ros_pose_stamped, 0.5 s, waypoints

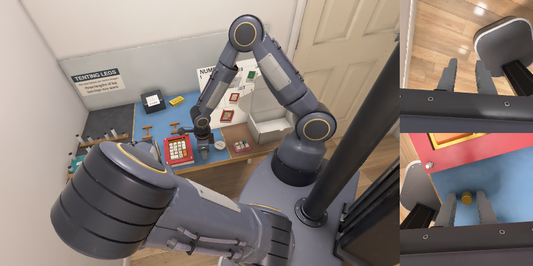R 415 -81 871, 0 0 -100, 58 -82 0, 31. L 383 201 975, 0 0 -100, -50 -87 0, 27. Base. Camera 49 366 1590, 45 -54 -71, -82 -56 -10
right_pose: {position: {x: 0.4146, y: -0.0812, z: 0.8713}, orientation: {x: 0.953, y: 0.302, z: 0.000, w: 0.000}}
right_gripper: {position: 0.0305}
left_pose: {position: {x: 0.3826, y: 0.2011, z: 0.9745}, orientation: {x: 0.966, y: -0.258, z: 0.000, w: 0.000}}
left_gripper: {position: 0.0274}
base: {forward: 0.0000, left: 0.0000, turn_left: 0.000}

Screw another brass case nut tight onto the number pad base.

right_pose: {position: {x: 0.4153, y: -0.0817, z: 0.8716}, orientation: {x: 0.953, y: 0.302, z: 0.000, w: 0.001}}
right_gripper: {position: 0.0075}
left_pose: {position: {x: 0.3826, y: 0.2011, z: 0.9745}, orientation: {x: 0.966, y: -0.258, z: 0.000, w: 0.001}}
base: {forward: 0.0001, left: 0.0001, turn_left: 0.000}
